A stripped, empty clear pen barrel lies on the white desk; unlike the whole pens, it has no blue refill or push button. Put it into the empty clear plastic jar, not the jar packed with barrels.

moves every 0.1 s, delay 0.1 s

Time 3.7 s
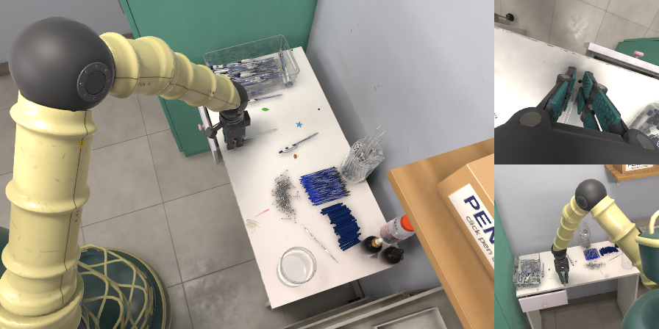C567 R490746376500600500468500595013e444590323

hold
hold
R500494499
R500486498
R501471495
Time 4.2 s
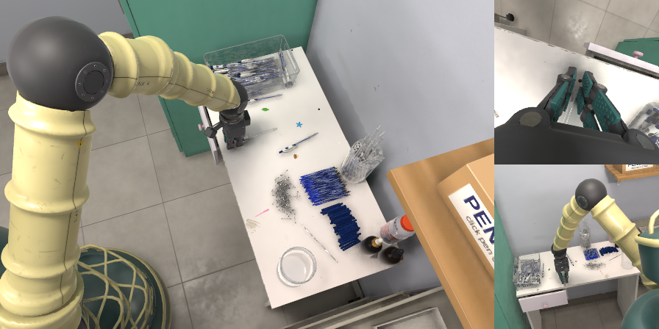C567 R490744376500600500468500595013e443590322

R503460490498498501500
R505453483493493505500
R508453477489490508500
R511455472488488510500
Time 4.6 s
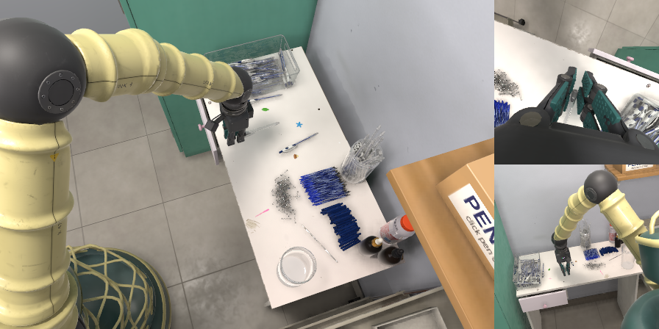C567 R492724369494599492460505591013e440580311

R511457468487488510500
R512460465487488510500
R513462462487488510500
R515465460487488510500
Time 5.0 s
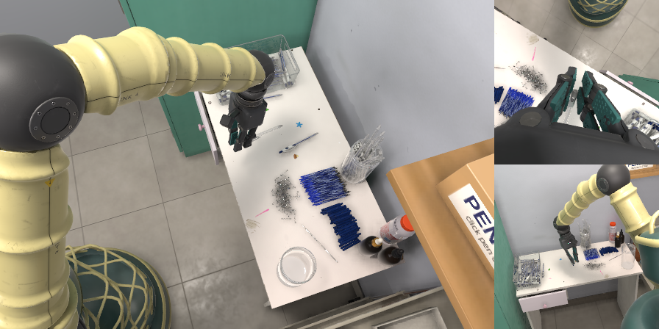C567 R497708356484596475445513582013e444576303

R515467458487488510500
R516469457487487509500
R516471455487487509500
R517473454487488510500
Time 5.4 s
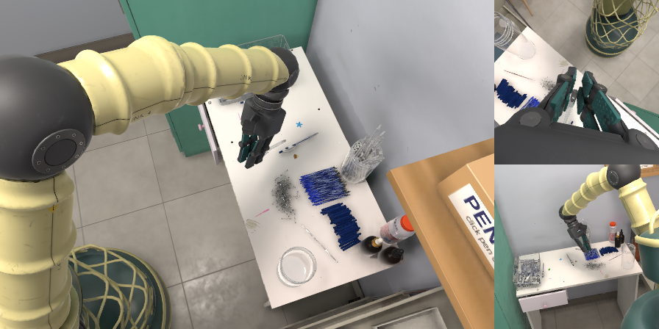C567 R504694338478587456429517568013e448573294

R517475453486488510500
R518477453486487509500
R518478452487487509500
R517480451487488509500
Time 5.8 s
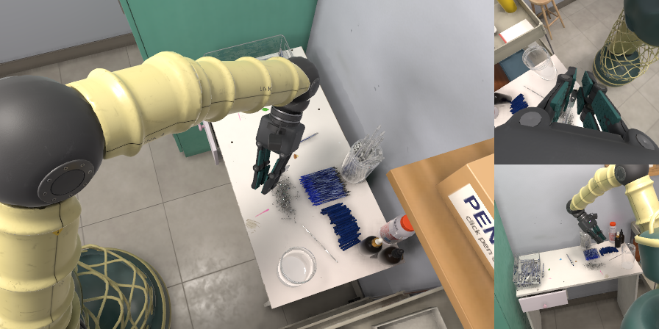C567 R512682315477572435414516548013e453571286

R518482450487488510500
R519484451487487510500
R519486450487487509500e500499497
R519489450487487509500e491500510
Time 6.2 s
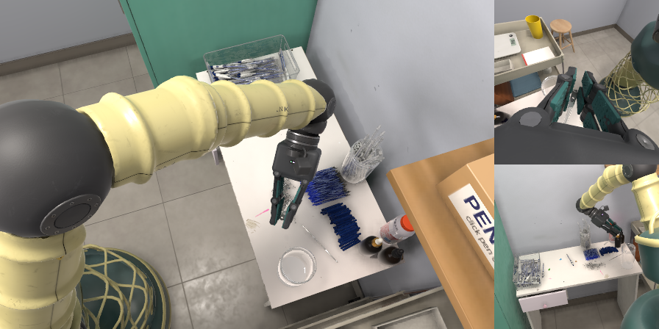C567 R520676296480558421406511532013e456571281

R518491452487487509500e485501521
R516493457489489507500e490501515
R514495464491491506500
R510498474493493505500
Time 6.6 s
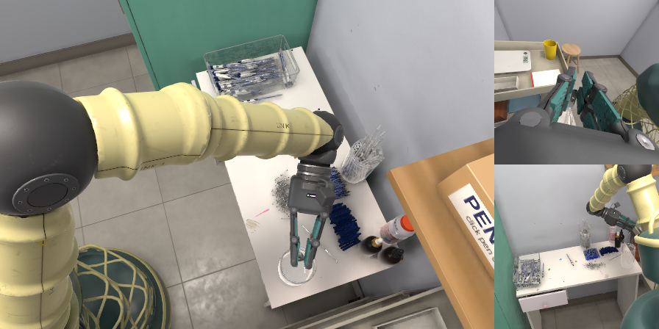C567 R528673275489541410401502514013e453571285

R506499485496495503500
R502500494
R500499498499499500500
hold
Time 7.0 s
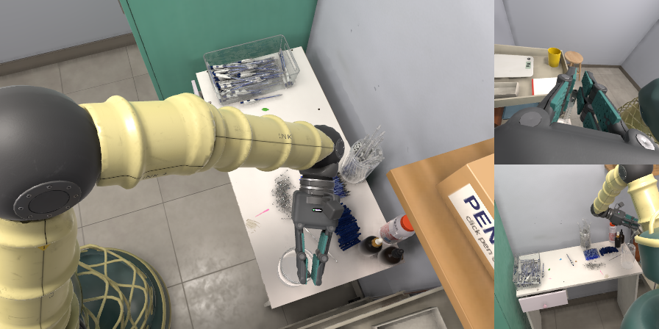C567 R529672271492538408400500509013e453571284

hold
R499506501
R500515502
R501527504
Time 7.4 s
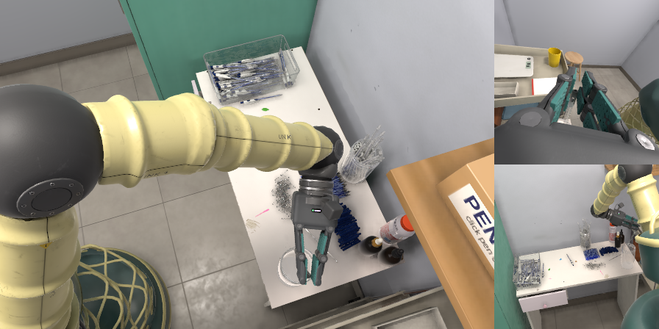C567 R529675271492537408400500509013e455572286

R501537506e520516514
R501543506e524519516
R501545506e523521517
R500542506e521521516
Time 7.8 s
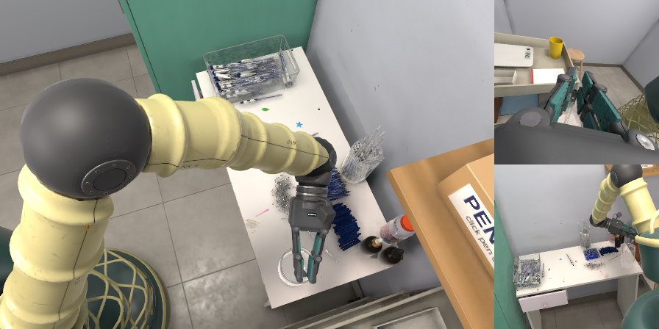C567 R530693274492537407400500509013e464580294

R500538506e519520515
R500530505
R500524503
R500516502
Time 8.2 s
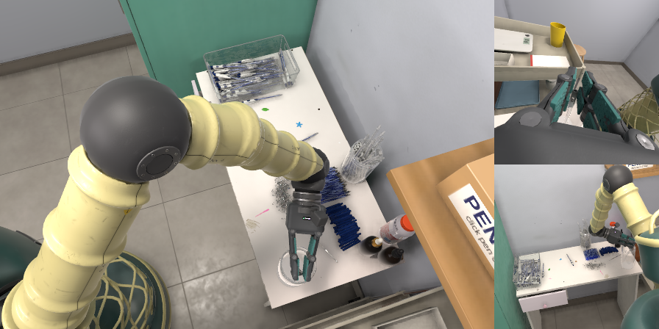C567 R530706276492537407400500509013e470587299

R500510501
hold
hold
hold
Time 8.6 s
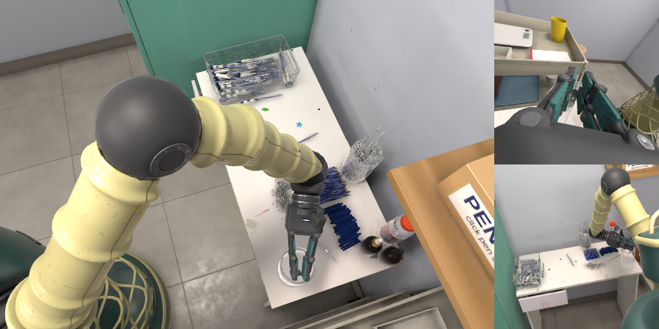C567 R530710276492537408400500509013e472590301

hold
hold
hold
R499499500
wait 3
R500500500500500500510
R499500500500500500507
